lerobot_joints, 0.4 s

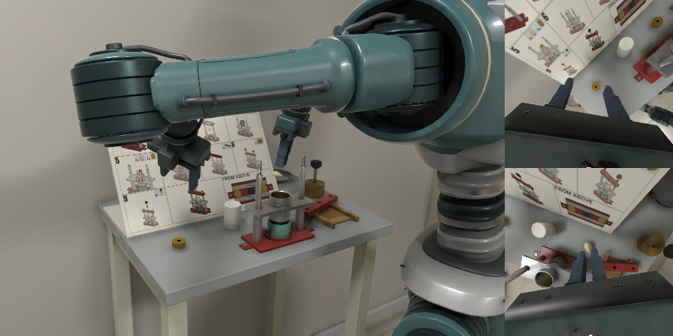R joints 80 41 -93 114 -111 79 61, 436 -126 142, 19 6 -98, 24 -97 -1, 11. L joints 81 58 -96 114 -111 48 -15, 489 164 164, 41 -37 -83, -91 -27 -32, 56. Torso joints 497. Base. Camera -137 752 473, 57 -76 -32, -79 -61 3
{"right_j1.pos": 79.8, "right_j2.pos": 41.1, "right_j3.pos": -92.6, "right_j4.pos": 114.0, "right_j5.pos": -110.9, "right_j6.pos": 78.6, "right_j7.pos": 61.3, "right_grip.pos": 10, "left_j1.pos": 81.2, "left_j2.pos": 57.8, "left_j3.pos": -95.5, "left_j4.pos": 114.3, "left_j5.pos": -110.7, "left_j6.pos": 48.1, "left_j7.pos": -15.3, "left_grip.pos": 51, "t1.pos": 497.4, "forward.pos": 0.0, "left.pos": 0.0, "turn_left.pos": 0.0}

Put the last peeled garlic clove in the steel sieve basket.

{"right_j1.pos": 80.7, "right_j2.pos": 24.1, "right_j3.pos": -93.1, "right_j4.pos": 116.5, "right_j5.pos": -116.3, "right_j6.pos": 90.6, "right_j7.pos": 94.1, "right_grip.pos": 3, "left_j1.pos": 81.1, "left_j2.pos": 57.7, "left_j3.pos": -95.5, "left_j4.pos": 114.4, "left_j5.pos": -110.8, "left_j6.pos": 48.1, "left_j7.pos": -15.2, "left_grip.pos": 51, "t1.pos": 497.7, "forward.pos": 0.0, "left.pos": 0.0, "turn_left.pos": 0.0}
